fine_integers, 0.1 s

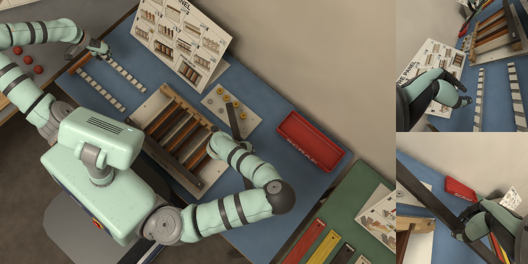R 439 -220 953, 0 -1 -100, 79 -62 1, 21, tips 12 23 104, 18 56 105, 3 57 105. L 357 401 981, 0 0 -100, -70 71 0, 5, tips 13 -26 105, 13 -52 106, 6 -36 62. Base. Camera 6 -306 2305, 27 18 -95, 67 -74 5
43852,-22011,95293,28147,13730,-14,2103,1241,2320,10428,1794,5646,10529,329,5721,10518,35656,40122,98080,-11907,29067,-24,530,1268,-2617,10498,1335,-5181,10576,558,-3633,6237,0,0,0

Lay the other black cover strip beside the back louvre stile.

44370,-16803,95374,27110,15875,35,641,1450,3980,9896,1745,4581,10233,346,5218,10365,35667,40158,98107,-11900,29062,-34,553,1280,-2677,10499,1332,-5163,10565,558,-3635,6248,1,1,-1
